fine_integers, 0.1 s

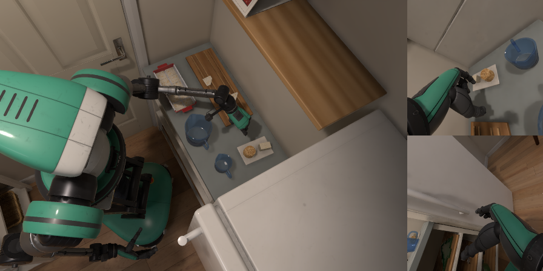R 186 -235 766, 68 73 -11, 66 -67 -36, 96, tips 15 -12 123, 21 106 124, 4 106 125, -13 107 122, -28 104 102. L 543 282 967, 18 12 -98, -77 63 -7, 43, tips 15 -7 125, 15 -87 126, 6 -44 74, -9 -40 66, -21 -40 59. Base. Camera 348 -225 2089, 3 37 -93, 99 9 7
18599,-23473,76619,-18615,-4304,-14165,9600,1497,-1205,12306,2109,10566,12424,397,10634,12532,-1252,10669,12162,-2813,10437,10222,54284,28212,96680,-12566,26380,424,4294,1473,-709,12471,1525,-8651,12593,636,-4355,7398,-943,-4006,6554,-2123,-3952,5937,0,0,0

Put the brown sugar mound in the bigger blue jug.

18596,-23494,76648,-18620,-4308,-14166,9600,1492,-1200,12307,2113,10562,12425,393,10631,12533,-1256,10666,12164,-2815,10434,10224,59410,23607,96350,-13309,26045,50,4323,1480,-680,12471,1527,-8670,12593,637,-4356,7408,-947,-3998,6549,-2086,-3958,5882,5,-7,-1
